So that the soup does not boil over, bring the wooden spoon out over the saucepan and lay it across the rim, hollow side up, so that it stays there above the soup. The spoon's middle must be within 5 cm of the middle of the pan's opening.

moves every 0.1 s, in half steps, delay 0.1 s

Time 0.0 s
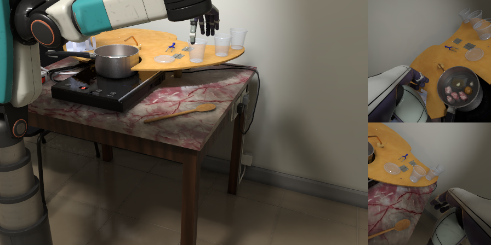C527 R514579564500600500538500593093t515490622i521603619m504605623r487605619l472601598e500530459 L411572621500600500463500407093t515510622i521397619m504395623r487394619l472398598e334570610

hold
Rm500499500
Ri498500500m500485501r500493502l500498501
Ri496500500m500461494r500464501l501481507
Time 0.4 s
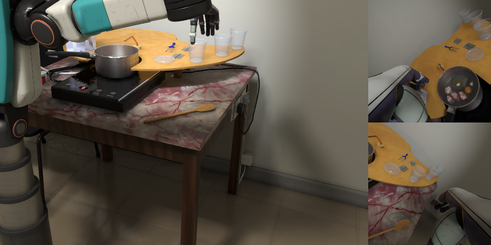C527 R514579564500600500538500593093t515490622i521603619m504604623r487605620l472601598e500530459 L411572621500600500463500407093t515510622i521397619m504395623r487394619l472398598e334570610

Ri495500500m501443477r501442485l504457503
Rm502450466r503440464l509440482
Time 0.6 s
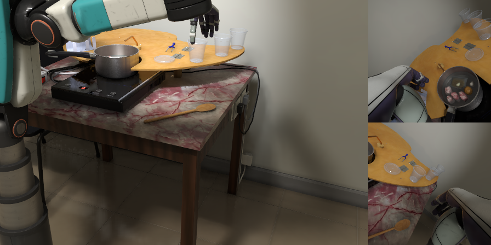C527 R514579564500600500538500593085t515490622i518603619m504577621r487582623l472590604e500530459 L411572621500600500463500407093t515510622i521397619m504395623r487394619l472398598e334570610

Rm502471471r504463462l509453467
Rr503485473l507475471
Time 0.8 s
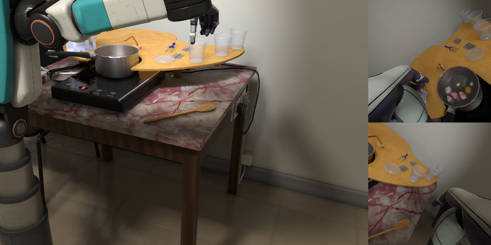C527 R514579564500600500538500593068t515490622i516603619m505542597r490540598l477546595e500530459 L411572621500600500463500407093t515510622i521397619m504395623r487394619l472398598e334570610

Rm501497494r501496488l502495487
Rr500499495l501499498
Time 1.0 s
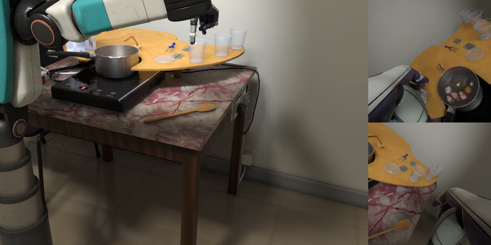C527 R514579564500600500538500593065t515490622i516603619m506537589r491532582l481533575e500530459 L411572621500600500463500407093t515510622i521397619m504395623r487394619l472398598e334570610

Rr500499497l501499497e506520499
Re514552500
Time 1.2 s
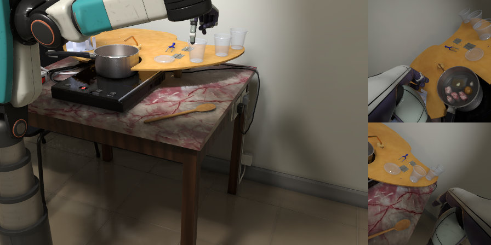C527 R514579564500600500538500593065t515490622i516603619m507537587r491532580l481533574e500530459 L411572621500600500463500407093t515510622i521397619m504395623r487394619l472398598e334570610

R501498498e517568504
Re514566508 L498498499
